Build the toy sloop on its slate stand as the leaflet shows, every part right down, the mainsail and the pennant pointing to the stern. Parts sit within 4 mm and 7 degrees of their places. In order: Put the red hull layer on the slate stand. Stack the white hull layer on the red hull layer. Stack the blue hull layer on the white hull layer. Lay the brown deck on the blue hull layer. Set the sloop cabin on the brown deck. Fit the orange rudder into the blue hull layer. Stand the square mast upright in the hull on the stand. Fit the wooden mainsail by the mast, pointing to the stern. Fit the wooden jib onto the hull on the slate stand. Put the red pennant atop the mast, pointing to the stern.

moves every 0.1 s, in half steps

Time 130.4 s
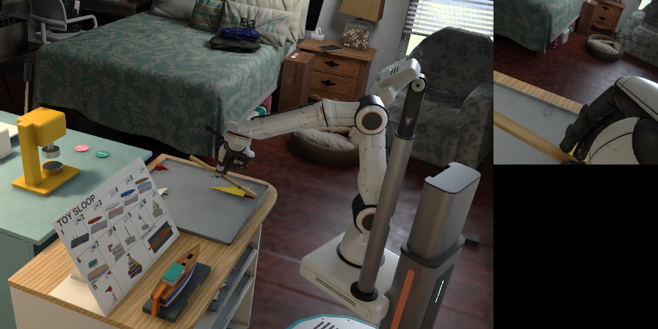C528 R495734662465593513536500593007t522551677i534579678m509580678r485561579l469559572e607646614

R494454405507498526500
R494456405507498526500
R494458405507500526500
R491456402507500528500
R491458402507498528500
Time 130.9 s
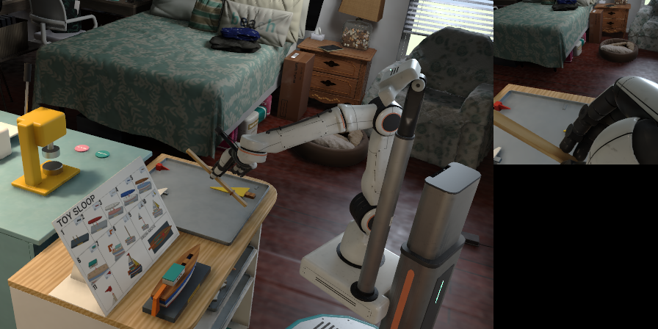C528 R491721636442579520535501594007t522551677i534579678m509580678r485561579l469559572e618645611

R491460402507498526500
R491460402507500526500
R490462404507500528500
R489464402509498528500
R489466400509498528500
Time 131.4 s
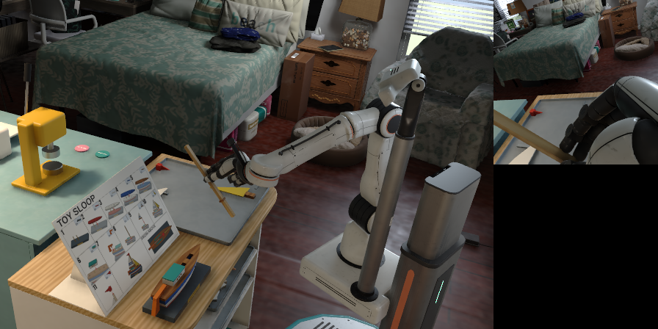C528 R488709609424560526534502594007t522551677i534579678m509580678r485561579l469559572e616645608

R487468400509498528500
R487470402509498528500
R487472402508498530500
R487474400508498530500
R485476397510500531500
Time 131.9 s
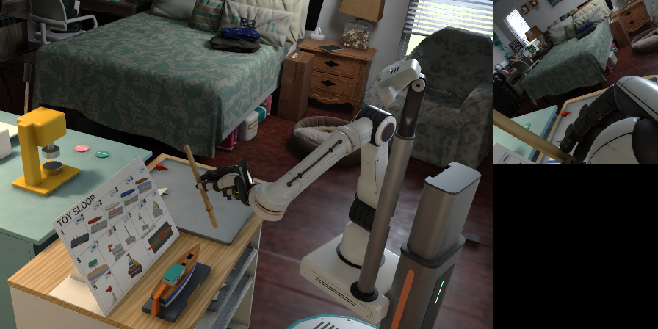C528 R485701584412538529533504594007t522551677i534579678m509580678r485561579l469559572e607648597

R484480395510500531500
R484486397510498531500
R483498399510498531500
R484510397510498531500
R484526403510498531500
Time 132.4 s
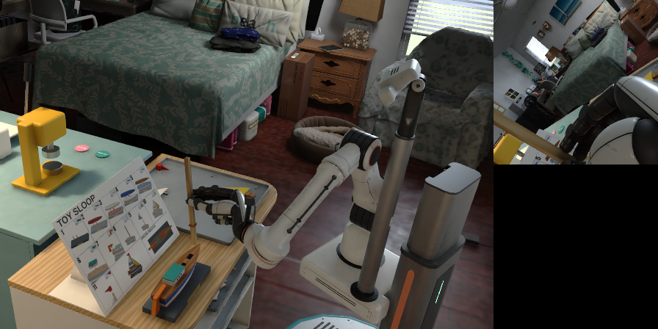C528 R480697553406507532532504595007t522551677i534579678m509580678r485561579l469559572e594658577

R486536416511498529500
R490542449507498518500t499511497
R496540479
R498522498502498502500
hold
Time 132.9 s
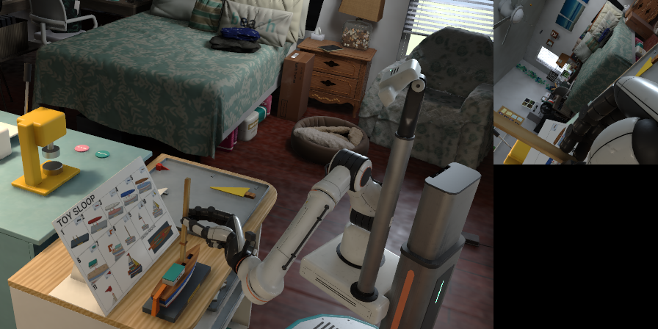C528 R479705543405495532531504595008t521551677i534579678m509580678r485561579l469559572e587669565

hold
hold
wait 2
R499500504
R499500506
hold
